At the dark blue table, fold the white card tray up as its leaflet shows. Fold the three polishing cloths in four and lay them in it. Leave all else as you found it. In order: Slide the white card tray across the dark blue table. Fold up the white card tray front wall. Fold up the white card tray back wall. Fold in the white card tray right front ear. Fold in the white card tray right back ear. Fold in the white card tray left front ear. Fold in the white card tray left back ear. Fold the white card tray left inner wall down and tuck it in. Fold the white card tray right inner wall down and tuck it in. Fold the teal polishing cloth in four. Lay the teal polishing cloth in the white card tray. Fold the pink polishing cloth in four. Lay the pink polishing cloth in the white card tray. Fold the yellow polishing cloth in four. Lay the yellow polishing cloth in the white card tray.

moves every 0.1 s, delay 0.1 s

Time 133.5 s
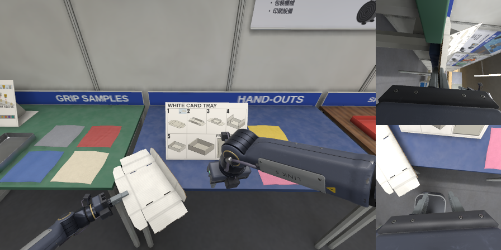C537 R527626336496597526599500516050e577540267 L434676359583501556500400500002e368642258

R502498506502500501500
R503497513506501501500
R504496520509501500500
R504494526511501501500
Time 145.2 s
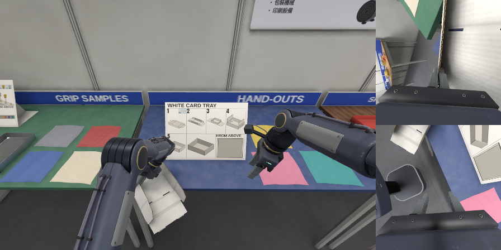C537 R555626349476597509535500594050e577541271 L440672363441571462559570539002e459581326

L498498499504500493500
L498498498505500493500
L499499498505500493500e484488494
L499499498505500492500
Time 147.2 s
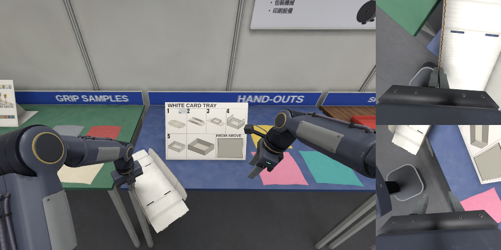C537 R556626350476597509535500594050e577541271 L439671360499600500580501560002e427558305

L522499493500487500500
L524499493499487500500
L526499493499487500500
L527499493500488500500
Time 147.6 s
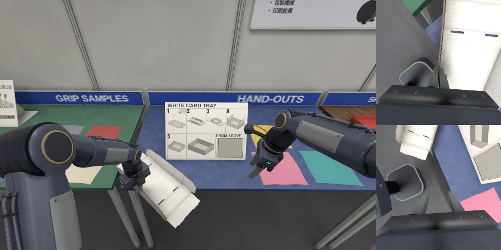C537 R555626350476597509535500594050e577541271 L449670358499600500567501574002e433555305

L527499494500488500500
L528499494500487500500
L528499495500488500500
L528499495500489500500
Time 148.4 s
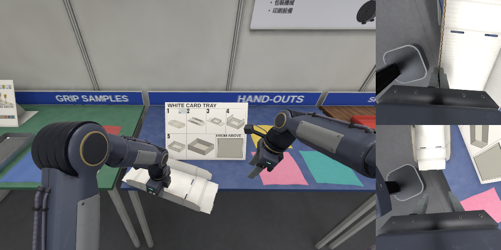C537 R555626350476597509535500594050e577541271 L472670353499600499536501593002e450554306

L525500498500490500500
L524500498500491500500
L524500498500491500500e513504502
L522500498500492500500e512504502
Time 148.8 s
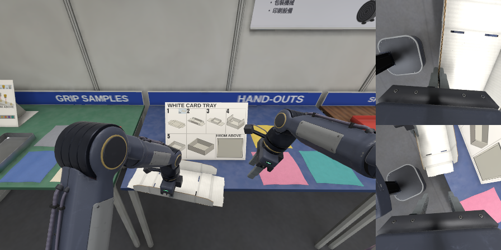C537 R555626350476597509535500594050e577541271 L484670353499600499521501598002e458555306

L521500498500492500500
L519500499500493500500
L518500499500493500500
L517500499500494500500
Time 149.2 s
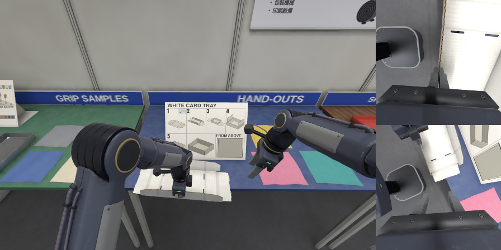C537 R555626350476597509535500594050e577541271 L493671352499600499509501600002e464556306

L515500498500495500500
L508500499500497500500
hold
hold
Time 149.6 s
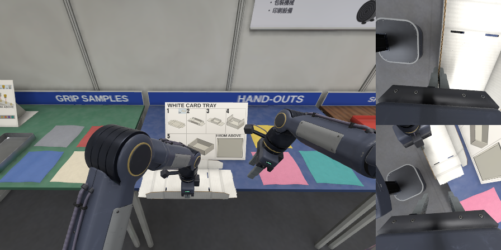C537 R555626350476597509535500594050e577541271 L499671352499600499501501600002e468557306

hold
R494503505500499500500
R488507512500497500500e501505517
R484509517500496501500
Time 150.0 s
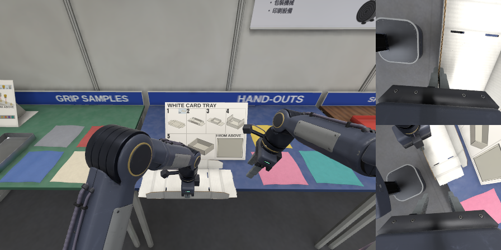C537 R554627351475597509534500594050e576542273 L499671352499600499501501600002e468558306

R483510518501496501500
R480511520501495501500
R478513523501494501500
R477514525500494502500
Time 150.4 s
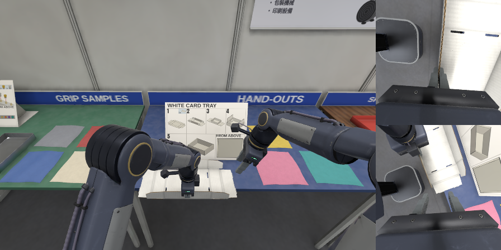C537 R546632360473596507527500596050e576545283 L499671352499600499501501600002e468558306

R475515527500494502500
R474515528501494502500
R474516529501493502500
R473517530501493501500
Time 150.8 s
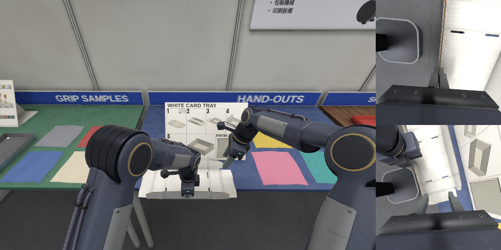C537 R536639372470595504518501598050e572552297 L499671352499600499501501600002e468558306

R473517530501493501500
R473516529501493502500
R474517529501494502500
R476519525501495502500
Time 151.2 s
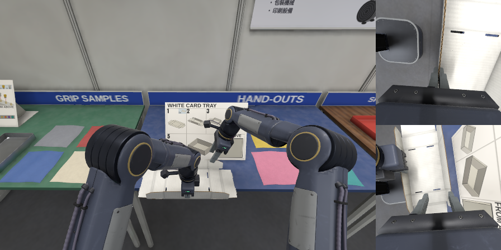C537 R525647386468595501507501600050e566564312 L499671352499600499501501600002e468557306

R478522520501495501500
R483526511
R486529504
R490529500
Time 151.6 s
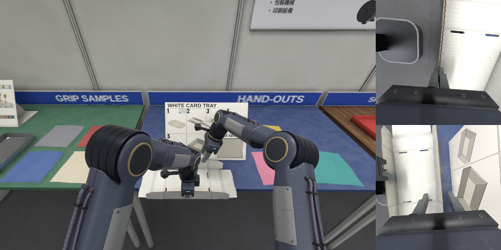C537 R517658393466594500501501600050e559576322 L499671352499600499501501600002e469557305

R491528499
R493524499
R494519499
R496511499
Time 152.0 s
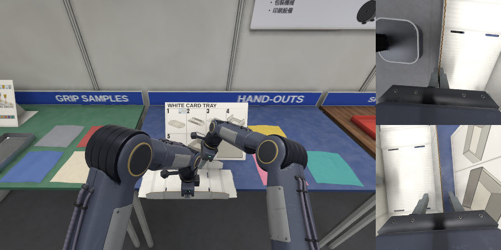C537 R513669393466594500502500600050e557581325 L499671352499600499501501600002e468557305

hold
R500499499
hold
R500499499500500501485
R500499496
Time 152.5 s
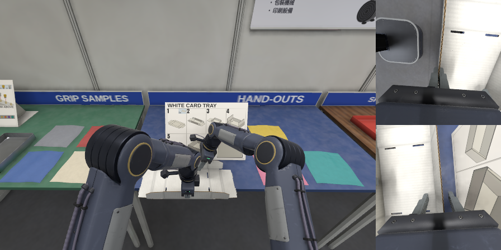C537 R512671393466594500502500600050e557583326 L499671352499600499501501600002e468557306

R500499494501499501500
R499498495
R499498498500500500500
R499499499
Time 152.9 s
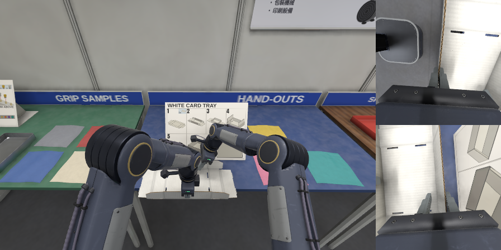C537 R512671392465594501501499600035e558582325 L499671352499600499501501600002e468557306

R500500499500500500465
hold
hold
hold
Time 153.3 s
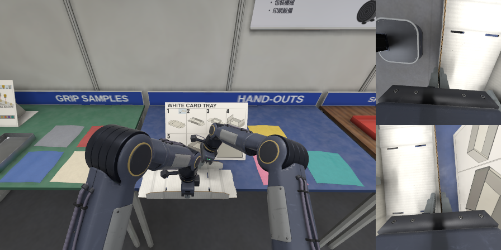C537 R512671392465594501501500600007e558582325 L499671352499600499501501600002e468557306

hold
hold
L500498495500500500540
L500497493500500500540
L500497494499500500540
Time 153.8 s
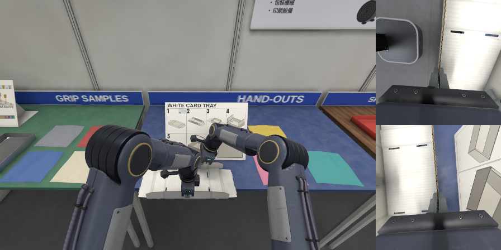C537 R512671391465594500501501600002e558582325 L499671352499600500501500600002e469557305

L499499495498500500540
L499499498499500500534
L499498499
L499492499
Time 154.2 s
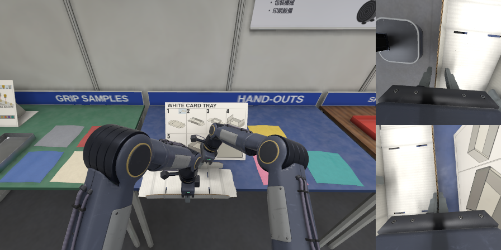C537 R512671392465594500501500600002e558582325 L499670351499600499501501600040e469556304

L499485498
L498480497
L497478497
L495479499500500499500
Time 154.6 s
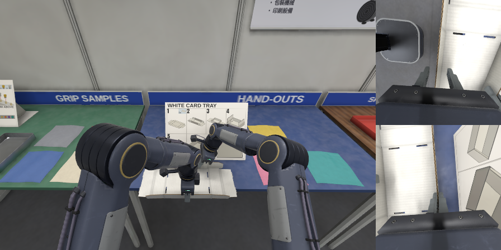C537 R512671392465594500501500600002e558582325 L499665350499600499501501600045e467554302

L492481501500500498495
L485487506500500497500
L479493511500500495489
L474497514500500494500
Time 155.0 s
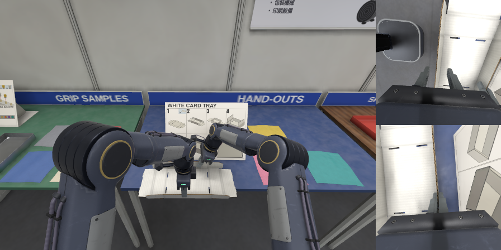C537 R512671392465594501501500600002e558582325 L495657351501600499501501600045e461550299

L472498516500500494490
L471497517501500493500
L471497516501500493494
L469497517500500493500
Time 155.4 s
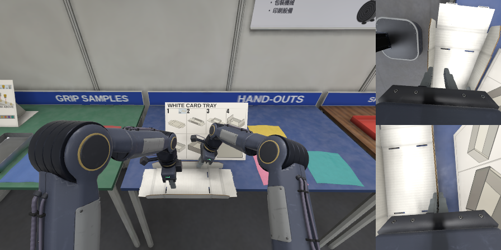C537 R512671392465594500501500600002e558582325 L483656358511599499501501600028e450551301

L470497518500500493494
L468497519501500493500
L470498520501500493496
L480499525500500495500
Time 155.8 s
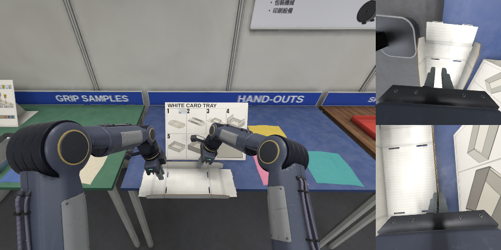C537 R513671392465594500501500600002e558582325 L470655366521598499501500600016e439554304

L488500531500500497497
L495501533
L496501535
L497501534
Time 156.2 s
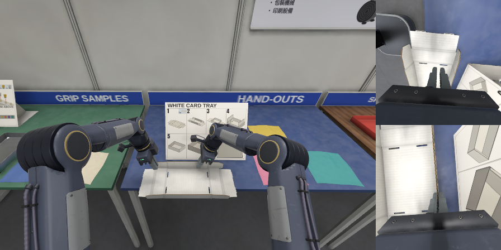C537 R513671392465594500501500600002e558582325 L464655379526596499501500600007e436561311

L498501533500500500493
L498503528
L498507523
L499514514
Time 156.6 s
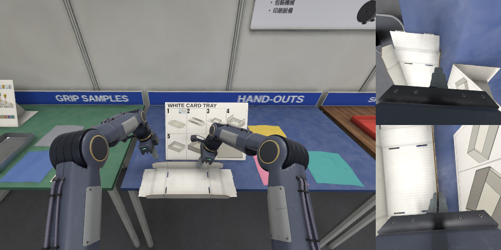C537 R513671392465594500501500600002e558582325 L463656393526596499501501600000e439572321

L500520507
L500522502
L500521499
L500520499
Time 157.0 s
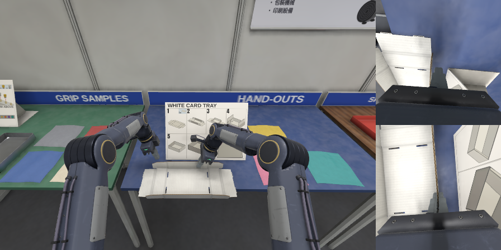C537 R513671392465594500501500600002e558582325 L462664398526596499501501600000e440580325

L500517499
L500509499
hold
hold
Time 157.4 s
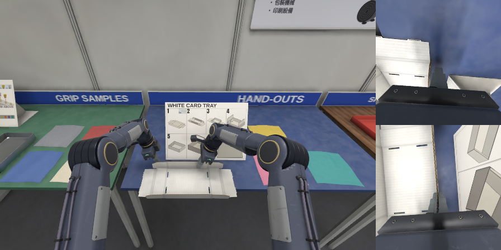C537 R513671392465594500501500600002e558582325 L462671398526596499501501600000e440583326

hold
L500499498
L500499496
L500499494501500501500
L500500493
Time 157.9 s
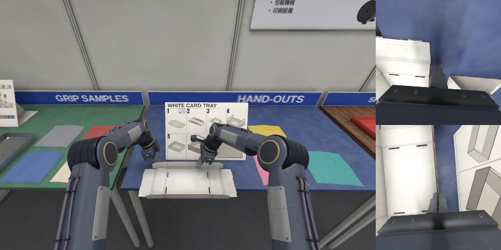C537 R513671392465594500501500600002e558582325 L462671397526596499501501600000e440582326

L500499493
L500499493
L500500493
L500500493
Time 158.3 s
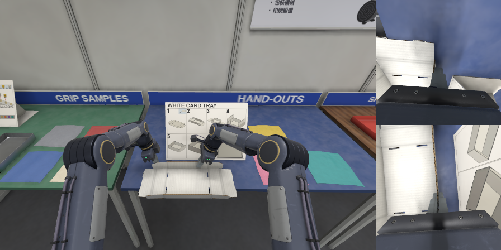C537 R513671392465594500501500600002e558582325 L462672395526597500501500600000e439579325

L500499493
L500499493
L500499493e495498498
L500499493
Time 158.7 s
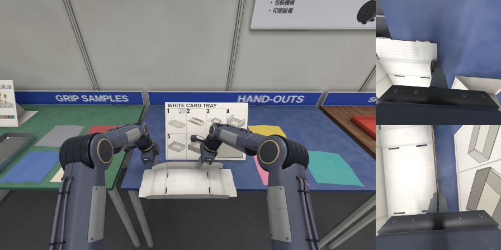C537 R512671392465594500500500600002e558582325 L462672392526597500501500600000e439577323

L501499493
L502499493
L502500493
L501499494
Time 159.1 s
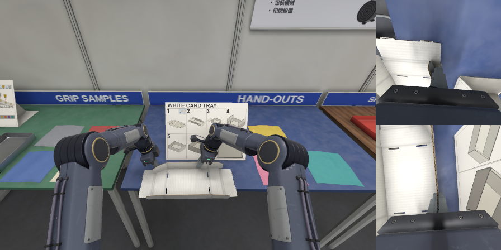C537 R512671392465594500500500600002e558582325 L463672390526597500501500600000e437575322

L502499494
L503499494
L503499493
L503499493
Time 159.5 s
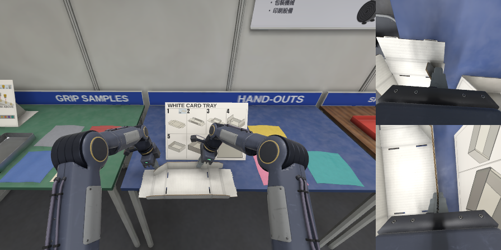C537 R512671392465594500500500600002e558582325 L464672387526597500501500600000e437573321

L503500494
L503500494
L504499495
L504499495
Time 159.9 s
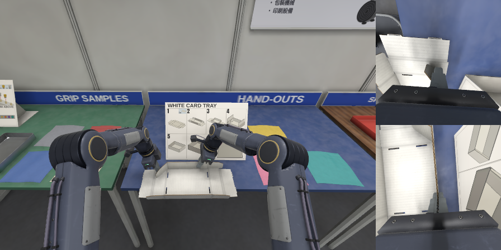C537 R512671392465594500500500600002e558582325 L465672385526597500501500600000e438572320

L504499495
L504499495
L505499495
L506499495
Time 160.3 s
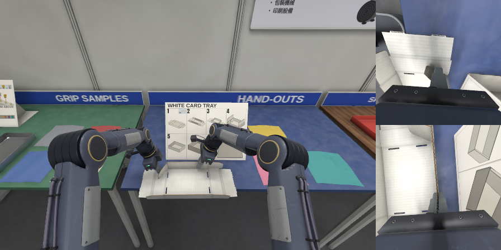C537 R513671392465594500500500600002e558582325 L466672384526597500501500600000e438571320

L505499496
L505499496
L505500496
L506500497
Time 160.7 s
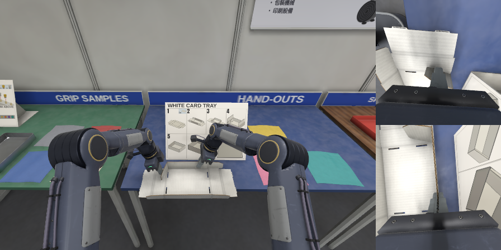C537 R513671392465594500501500600002e558582325 L468672382525597500501500600000e439570319

L506499497
L506499497
L506499497
L506499498
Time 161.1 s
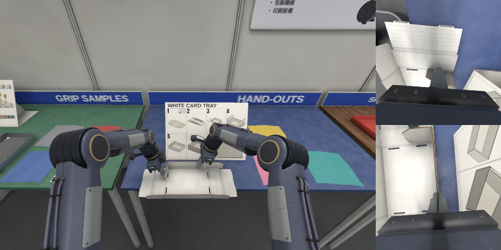C537 R513671392465594500501500600002e558582325 L471672381525597500501500600000e440569319

L505499498
L506499498
L506500498
L506500499
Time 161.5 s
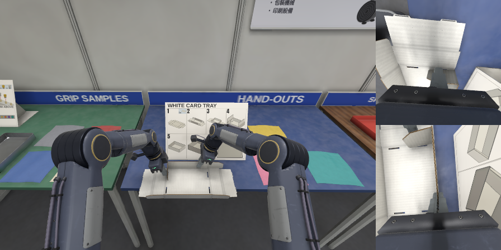C537 R513671392465594500501500600002e558582325 L473672380525597500501500600000e442569319

L506499499
L506499499
L506499500
L506500500
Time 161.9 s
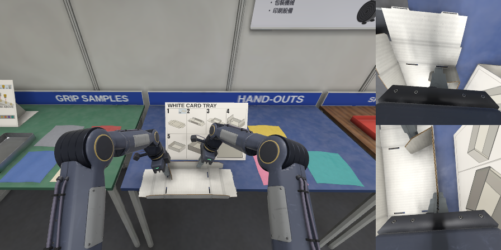C537 R513671392465594500501500600002e558582325 L476672380525597500501500600000e443569319

L506500500
L506499501
L506499501
L506499501
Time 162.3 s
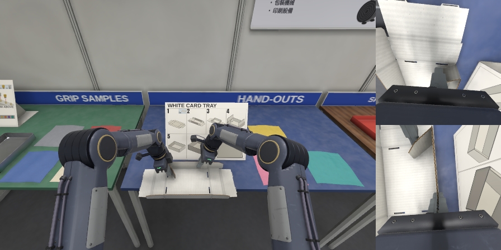C537 R513671392465594500501500600002e558582325 L478672381525597500501500600000e444570319

L505499501
L505499501
L505499502
L505499502
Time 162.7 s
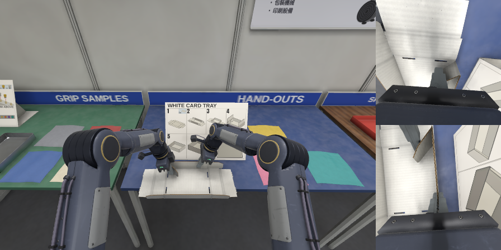C537 R513671392465594500501500600002e558582325 L480672382525597500501500600000e446570320

hold
hold
hold
hold
